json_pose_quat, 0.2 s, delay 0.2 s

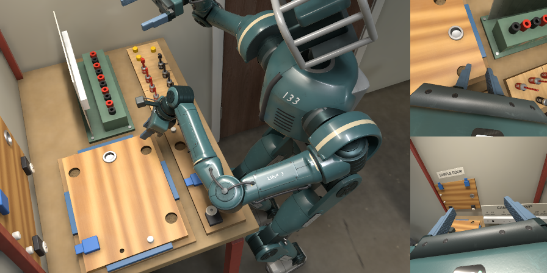R 417 -305 386, 98 21 -7, 21 -98 5, 110. L 470 -155 70, 49 -28 -82, -49 -87 0, 34. Base. Camera 576 644 1079, -21 -56 -80, -93 36 0
{"right": {"position": [0.417, -0.305, 0.386], "rotation": [0.056, -0.725, -0.095, -0.680], "gripper": 0.110}, "left": {"position": [0.470, -0.155, 0.070], "rotation": [0.074, 0.923, -0.245, 0.286], "gripper": 0.034}, "base": [0.000, 0.000, 0.000]}

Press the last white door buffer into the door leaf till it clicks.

{"right": {"position": [0.417, -0.305, 0.385]}, "left": {"position": [0.387, -0.170, 0.068], "rotation": [0.076, 0.921, -0.244, 0.293]}}
